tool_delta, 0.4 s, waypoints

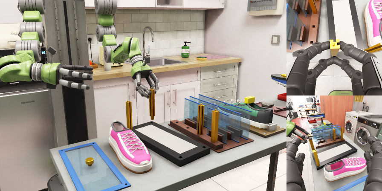R -197 174 883, 98 16 13, 13 0 -99, 126, tips 18 -74 147, 18 74 147, -18 74 147, -18 -74 147. L 23 291 1084, 32 77 -56, -87 0 -50, 10, tips 19 13 146, 18 -13 145, -18 -5 145, -18 5 145. Base. Camera 448, -1 27 96, 100 2 0

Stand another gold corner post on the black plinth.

R500501500500499501500t500500500i500500500m500500500r500500500 L492502502499500500490t500471483i500540473m500538470r500462470
